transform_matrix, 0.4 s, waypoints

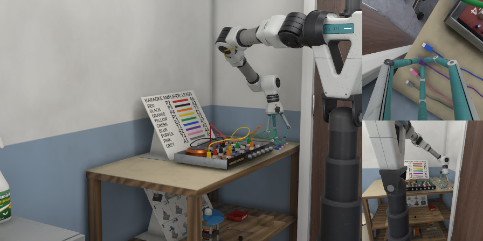R -340 -564 860, -6 14 -99, 34 -93 -15, 14, tips 0 -14 198, 11 4 198, -13 7 198. Base. Camera 1645 1029 1345, -65 -75 -15, -76 65 0
matrix: 0.938 0.341 -0.061 -0.340 0.346 -0.928 0.137 -0.564 -0.010 -0.149 -0.989 0.860; gripper: 0.014; thumb: 0.000 -0.014 0.198; index: 0.011 0.004 0.198; middle: -0.013 0.007 0.198
base: 0.000 0.000 0.000

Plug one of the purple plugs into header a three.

matrix: 0.938 0.341 -0.058 -0.340 0.346 -0.929 0.132 -0.564 -0.009 -0.144 -0.990 0.878; gripper: 0.000; thumb: 0.000 -0.008 0.196; index: 0.002 0.001 0.195; middle: -0.002 0.001 0.195
